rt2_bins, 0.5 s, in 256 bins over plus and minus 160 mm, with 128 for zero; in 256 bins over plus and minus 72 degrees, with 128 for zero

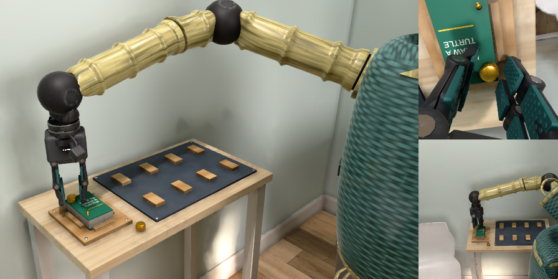R 732 264 57, 0 0 -100, 72 70 0, 32. Camera 119 872 551, 38 -83 -40, -90 -43 3

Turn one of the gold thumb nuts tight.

0 128 128 128 128 128 229 182
